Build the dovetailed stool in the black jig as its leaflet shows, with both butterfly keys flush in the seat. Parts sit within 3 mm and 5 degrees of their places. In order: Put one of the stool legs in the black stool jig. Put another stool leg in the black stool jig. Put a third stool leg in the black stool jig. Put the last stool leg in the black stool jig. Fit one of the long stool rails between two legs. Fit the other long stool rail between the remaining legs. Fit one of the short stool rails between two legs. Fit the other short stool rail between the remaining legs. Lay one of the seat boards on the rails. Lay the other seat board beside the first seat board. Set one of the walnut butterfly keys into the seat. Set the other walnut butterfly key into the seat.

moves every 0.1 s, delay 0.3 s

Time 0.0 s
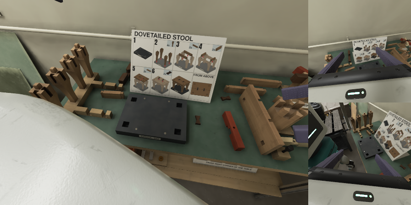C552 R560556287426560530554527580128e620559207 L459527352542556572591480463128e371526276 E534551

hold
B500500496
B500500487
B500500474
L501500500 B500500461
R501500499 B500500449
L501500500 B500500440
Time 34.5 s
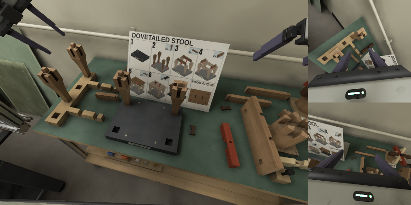C552 R595567340510582557598500482128e632546252 L410571372518589542560456567072e383503270 E502552

L484518482492481519500e519496518
L488518487494483517500e519501521
L492515492496486514500e516505520
L495512495498489511500e513508518
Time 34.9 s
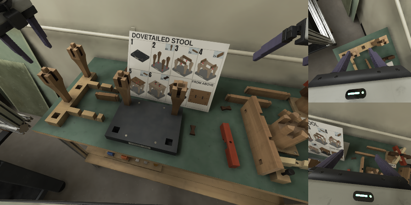C552 R595567340510582556598500482128e632546252 L398576363479594526546486587072e388499274 E502552

L497510496499491509500e509510515
L499508497499494507500e506509512
hold
L500501500
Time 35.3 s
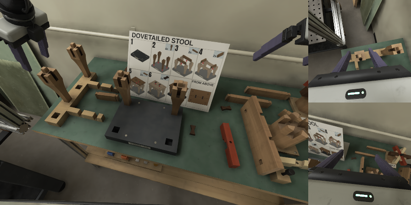C552 R595567340510582556598500482128e632546252 L395582359456589515529498596072e395500282 E502552

hold
hold
hold
L500509500e497508502
L500518500e493516504
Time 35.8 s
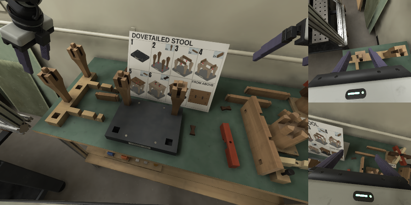C552 R595567340510582556598500482128e632546251 L395583359452586513526500597072e397503285 E502552

L500526500e491523506
L500528500e491525506
L500527500e492524505
L500523500e494520504
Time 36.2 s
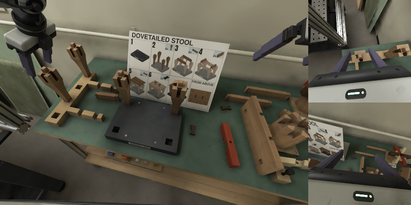C552 R595567340510582556598500482128e632546252 L394587359452587513526500597072e395506286 E502552

L499518500e495517503
L500514500e497512502
L500507500e498507501
Le499502500
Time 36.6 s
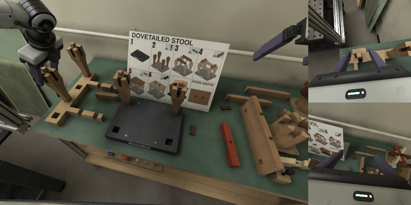C552 R595567340510582557598500482128e632546252 L394598359452587513526500597072e392516288 E502552

hold
L501500500500500500460
L501501500500500500460
L500501500500500500460
L500500500500500500460
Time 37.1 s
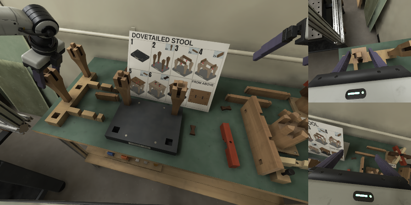C552 R595567340510582557598500482128e632546252 L394602359452587513526500597072e391519288 E502552

L500500500500500500460
L500500500500500500490
L500500500500500500490
L500500500500500500490
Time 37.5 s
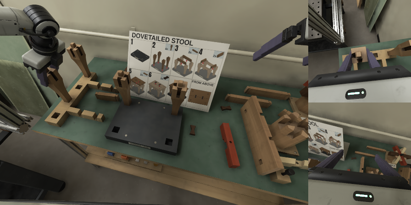C552 R595567340510582556598500482128e632546252 L394602359452587513526500597048e391519289 E502552

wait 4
L500492500e497501498
L500483500e495501496
L500477500
L502473499500501500500
L510466496500505500500
L520461492500510500500
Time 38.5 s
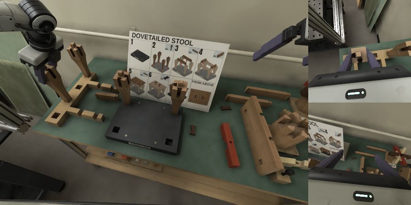C553 R595567340510582556598500482128e632546251 L395598359452587513526500597048e390520288 E502552

L533470489500518500500
L541484486500526500500
L541494486500529501500
L540497487500530500500
